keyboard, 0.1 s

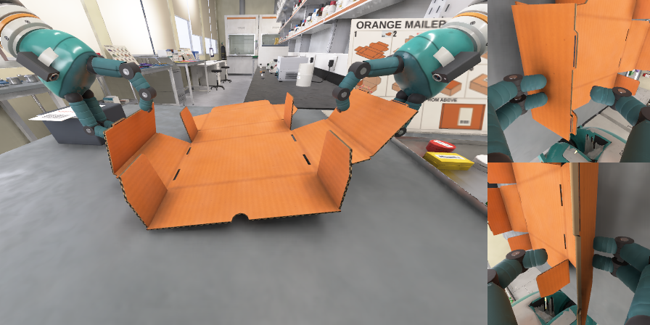R 174 100 264, -69 72 1, 72 69 1, 47, tips 0 -32 129, 12 32 132, -12 32 132. L -176 101 270, 68 73 1, 73 -68 -2, 46, tips 0 32 130, 12 -31 131, -12 -31 132. Base. Head 0 34. Camera 192, 0 56 83, 100 0 0

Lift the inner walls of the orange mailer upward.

R> a17 r9 s1 x1 index 0 1 0 middle 0 1 -1 L> d17 r9
